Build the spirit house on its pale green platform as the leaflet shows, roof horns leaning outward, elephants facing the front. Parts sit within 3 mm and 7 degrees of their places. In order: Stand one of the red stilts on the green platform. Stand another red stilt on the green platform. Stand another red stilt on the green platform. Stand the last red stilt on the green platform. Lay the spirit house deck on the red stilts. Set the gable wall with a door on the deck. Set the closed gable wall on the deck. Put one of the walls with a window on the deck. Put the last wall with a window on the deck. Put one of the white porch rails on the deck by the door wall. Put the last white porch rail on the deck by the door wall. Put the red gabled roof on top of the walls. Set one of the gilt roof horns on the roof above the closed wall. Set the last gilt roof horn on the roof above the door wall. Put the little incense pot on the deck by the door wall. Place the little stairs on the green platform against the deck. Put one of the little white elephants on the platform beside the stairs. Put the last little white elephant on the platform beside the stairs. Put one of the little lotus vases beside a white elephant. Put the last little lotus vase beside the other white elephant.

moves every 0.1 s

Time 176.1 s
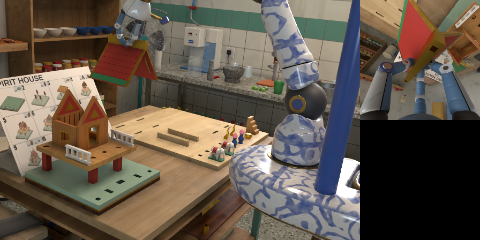C518 R461539568468593521446501416009t500478647i508505644m494505644e560490535

R467482449500499500500
R467488448t500518491
R468499448
R469510448
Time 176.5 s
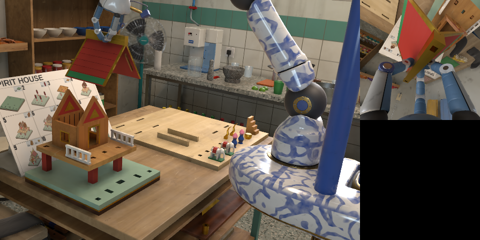C518 R448536546469593521446501416009t500478647i508505644m494505644e548495528

R472523450
R475533454
R481540463
R486542471
